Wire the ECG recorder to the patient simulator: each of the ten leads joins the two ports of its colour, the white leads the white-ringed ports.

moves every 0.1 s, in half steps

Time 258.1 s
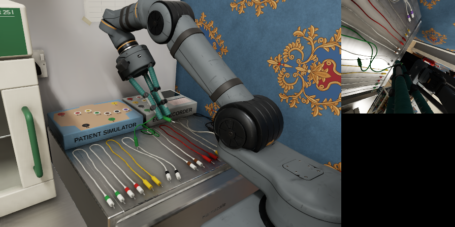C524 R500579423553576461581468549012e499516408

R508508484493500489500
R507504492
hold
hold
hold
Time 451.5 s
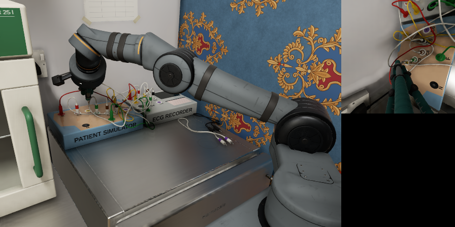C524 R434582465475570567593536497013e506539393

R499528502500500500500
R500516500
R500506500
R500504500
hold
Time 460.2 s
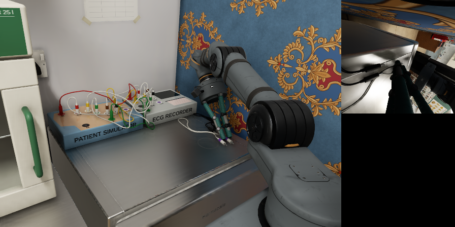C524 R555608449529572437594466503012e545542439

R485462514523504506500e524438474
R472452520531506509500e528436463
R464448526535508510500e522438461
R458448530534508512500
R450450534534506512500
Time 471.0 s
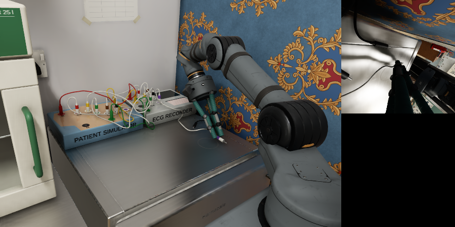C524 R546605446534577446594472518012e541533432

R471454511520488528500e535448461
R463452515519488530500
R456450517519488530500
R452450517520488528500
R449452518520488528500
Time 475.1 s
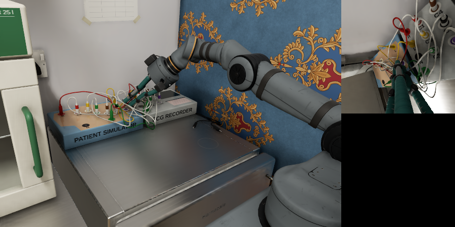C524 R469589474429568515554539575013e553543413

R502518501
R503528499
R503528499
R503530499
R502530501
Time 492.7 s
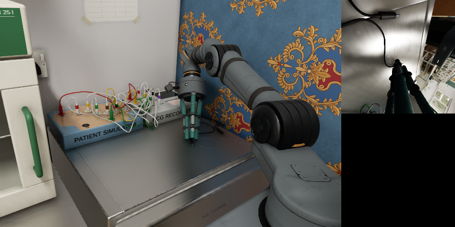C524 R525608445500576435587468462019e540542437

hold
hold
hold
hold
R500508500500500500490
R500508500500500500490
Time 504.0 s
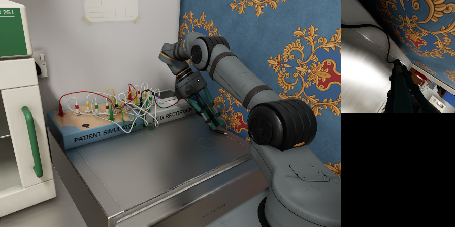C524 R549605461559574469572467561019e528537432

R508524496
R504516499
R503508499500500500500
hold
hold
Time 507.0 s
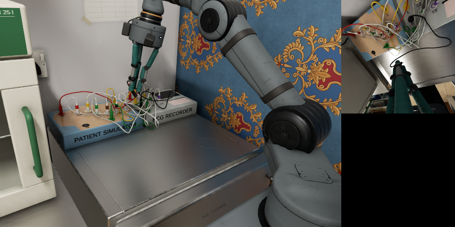C524 R473566446475597494559520578012e530512409

R388494480508492539500
R393510480508492539500
R395530479508492539500
R413548483508492539500e515562486
R436562489508492539500
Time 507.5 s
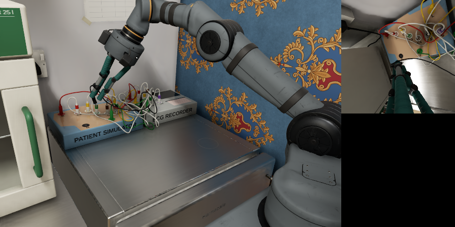C524 R445575440442581497541532585012e532527405

R461564495506492538500
R480556497505492534500
R491542501504494525500
R499530502
R501518503501500503500
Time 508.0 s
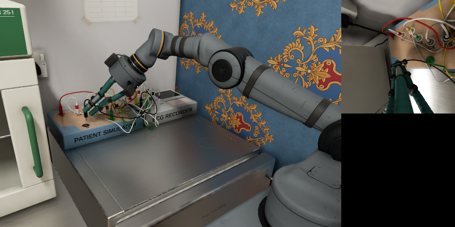C524 R442584440428570497532536588012e538538402

R502510501
R500506500
hold
hold
hold
hold
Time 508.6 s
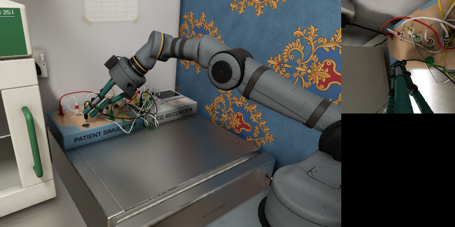C524 R442585440428570497532536588012e538539402

R498506499491500501500
R496510501482500502500
R495514502487498502500
R499514502
R501512498
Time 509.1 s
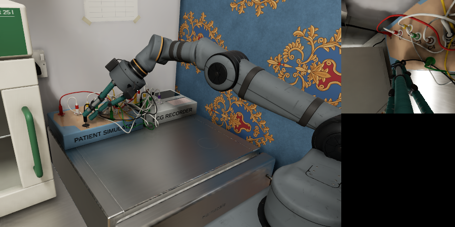C524 R441588440428568491531544585012e537541406

R501512498500502500500
hold
hold
hold
R499516502
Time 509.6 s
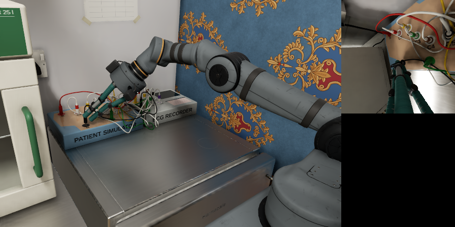C524 R441589440427568491531544584012e537542406

R497526501
R500530500
R501530498
R500530500
R497522503
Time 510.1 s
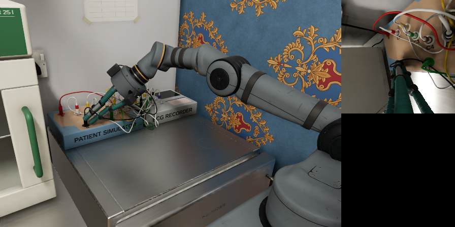C524 R441591440426567492530544584013e538544405

R497522501
R496520499
R498512499
R498502499
R500500500
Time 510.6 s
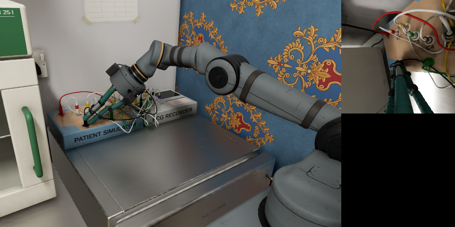C524 R441591440427568491531544584013e537543406

R500500500
hold
hold
R500500500500500500510
R500500500500500500507
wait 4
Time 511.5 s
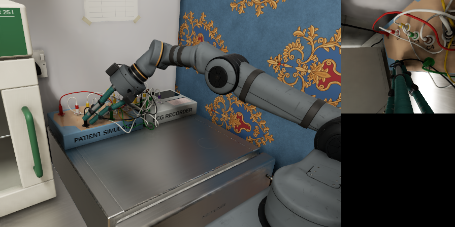C524 R441591440427568491531544584018e537543406

hold
hold
R508492501
R520476503
R539458503499502497500
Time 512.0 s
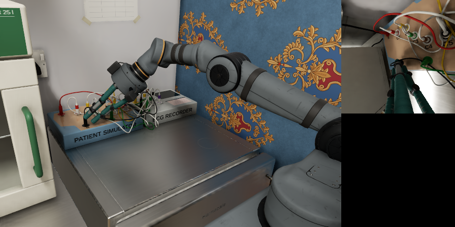C524 R443589440427568491531544584020e539541405

R558444503499504497500
R573436504499508496500e550454477
R580436500499514491500e552450465
R566450499499514491500
R530478498
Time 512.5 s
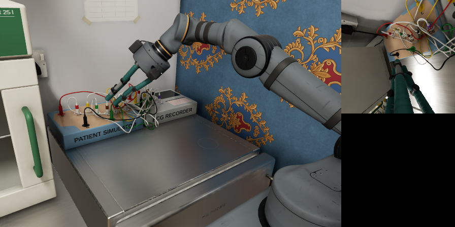C524 R461573441430571498541542581020e551529398

hold
hold
R499498502500500500500
R522484499501508496540
R556466498501520492540
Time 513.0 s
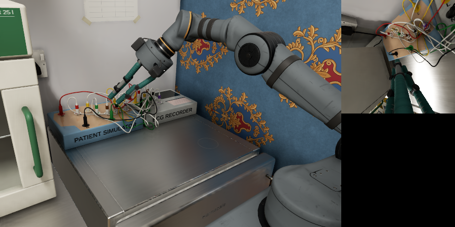C524 R464572441431573500544542579021e552527397

R580452496500530487540e547422442
R582454495499532485540e545412444
R573464496500532483540e534424450
R566472498500534483540e529436453
R563472494500534483536e524440460
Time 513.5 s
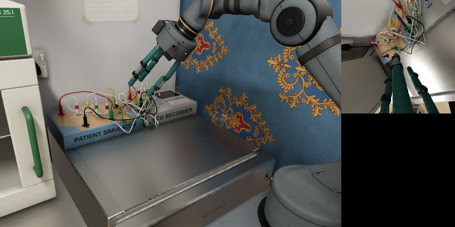C524 R484561440444581519571535561062e564507381

R560476491498532482500e519450469
R551482494498530482500e512460477
R539488499498524487500e507472486
R522494499501514492500e503484492
R509498499e500488500
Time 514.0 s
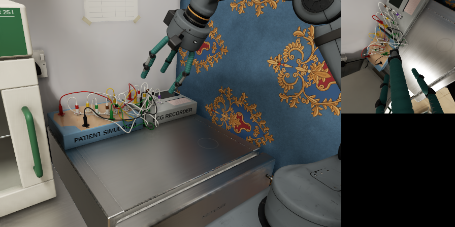C524 R496556438459586530587526542089e568497375

hold
hold
hold
hold
R500500500
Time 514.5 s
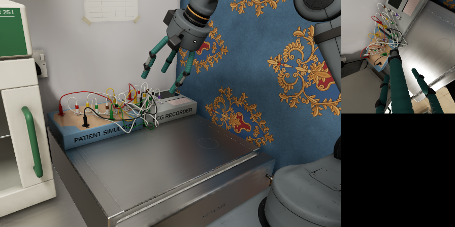C524 R497556438460586531587525542089e568496375

hold
hold
hold
hold
hold
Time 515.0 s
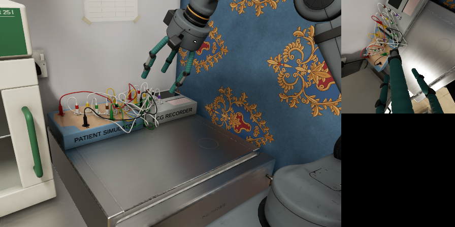C524 R497556438460586531587525542089e568496375

done
